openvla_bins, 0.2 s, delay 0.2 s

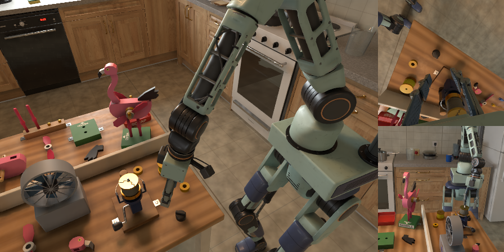R -57 191 739, -20 71 67, -25 63 -74, 58. Base. Camera 761, -1 -76 -65

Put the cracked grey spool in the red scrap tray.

113 111 115 135 114 152 126 128 128 128
